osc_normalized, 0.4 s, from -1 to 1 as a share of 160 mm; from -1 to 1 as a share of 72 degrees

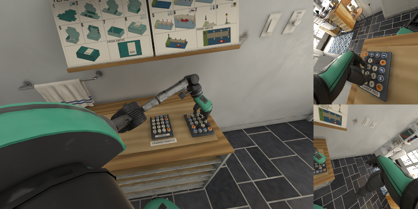R 482 -73 1281, 0 0 -100, 100 0 0, 96, tips 15 -12 123, 21 106 124, 4 106 125, -13 107 122, -28 104 102. L 562 195 813, 1 10 -99, 0 99 10, 12, tips 15 -27 125, 15 -66 126, 7 -43 71, -10 -40 62, -22 -39 57. Base. Head 43 34. Camera 130 60 1283, 51 56 -65, 67 -73 -10

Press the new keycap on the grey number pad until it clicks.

[0.000, 0.000, 0.000, 0.000, 0.000, 0.000, -1.00, 0.000, 0.000, 0.000, 0.000, 0.000, 0.000, 0.000, 0.000, 0.000, 0.000, 0.000, 0.000, 0.000, 0.000, 0.000, 0.000, -0.003, -0.136, 0.000, 0.000, 0.000, 0.74, 0.000, 0.000, 0.000, 0.000, 0.000, 0.000, 0.001, 0.002, 0.010, 0.001, -0.002, 0.017, 0.000, 0.001, 0.011, 0.000, 0.000, 0.000, 0.000, 0.000]
